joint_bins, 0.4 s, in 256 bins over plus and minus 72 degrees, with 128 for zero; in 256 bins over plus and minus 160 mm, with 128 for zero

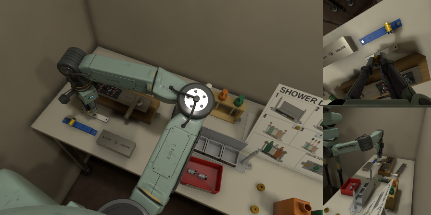R joints 3 108 -85 110 -71 88 -56, 488 373 88, 0 0 -100, 28 96 0, 16. Torso joints 618. Base. Camera 253 -38 797, 47 23 -85, 54 -84 7

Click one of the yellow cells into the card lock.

130 130 126 115 130 130 168 0 128 128 128 128
